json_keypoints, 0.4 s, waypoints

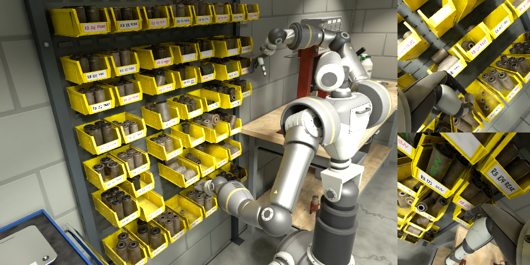R 546 -26 1334, 0 0 -100, 100 0 0, 81, tips 13 -10 103, 18 89 104, 3 90 105, -11 90 102, -24 88 86. L 442 397 851, 31 -5 -95, -95 -5 -31, 9, tips 13 -24 104, 13 -55 105, 6 -38 52, -8 -36 47, -18 -35 43. Camera -467 989 1619, 78 -50 -39, -56 -83 -5
{"right": {"points": [545.5, -25.9, 1453.7, 495.3, -25.9, 1333.7, 595.9, -25.9, 1333.8], "thumb": [12.5, -10.3, 103.3], "index": [17.8, 89.0, 104.3], "middle": [3.3, 89.6, 105.3], "ring": [-10.6, 89.9, 102.2], "little": [-23.7, 87.8, 85.8]}, "left": {"points": [404.7, 403.0, 964.7, 428.4, 396.8, 846.3, 456.3, 398.1, 855.5], "thumb": [13.2, -24.2, 104.0], "index": [13.1, -54.5, 105.1], "middle": [5.6, -37.9, 52.2], "ring": [-8.1, -35.8, 47.0], "little": [-18.3, -34.9, 42.9]}}

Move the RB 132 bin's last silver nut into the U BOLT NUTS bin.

{"right": {"points": [545.7, -26.0, 1453.7, 495.4, -26.0, 1333.6, 596.0, -25.9, 1333.7]}, "left": {"points": [444.8, 378.8, 834.0, 465.1, 388.3, 715.7, 484.2, 391.1, 720.8], "thumb": [14.6, -36.3, 100.6], "index": [14.3, -42.4, 101.0], "middle": [5.6, -37.5, 52.6], "ring": [-8.2, -36.0, 47.0], "little": [-18.0, -34.9, 42.9]}}
